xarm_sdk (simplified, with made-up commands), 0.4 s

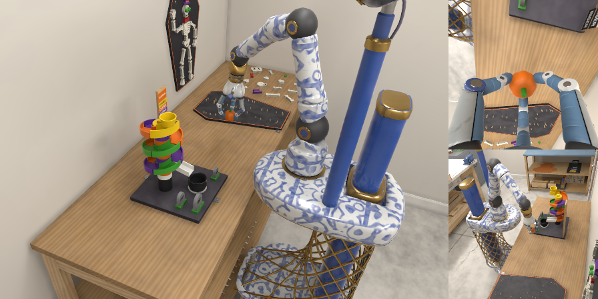R 410 -144 219, 7 9 -99, 94 -34 3, 40, tips 0 -28 146, 24 13 146, -24 14 146. Base. Camera -28 1091 999, 28 -75 -59, -93 -38 5
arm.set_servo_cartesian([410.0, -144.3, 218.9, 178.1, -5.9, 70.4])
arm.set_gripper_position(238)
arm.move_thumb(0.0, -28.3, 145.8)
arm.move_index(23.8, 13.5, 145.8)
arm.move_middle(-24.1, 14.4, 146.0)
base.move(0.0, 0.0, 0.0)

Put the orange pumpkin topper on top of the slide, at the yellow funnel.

arm.set_servo_cartesian([450.5, -56.4, 276.4, 178.3, -6.0, 81.2])
arm.set_gripper_position(149)
arm.move_thumb(0.0, -12.8, 140.1)
arm.move_index(4.9, 2.5, 136.8)
arm.move_middle(-4.4, 3.1, 137.2)
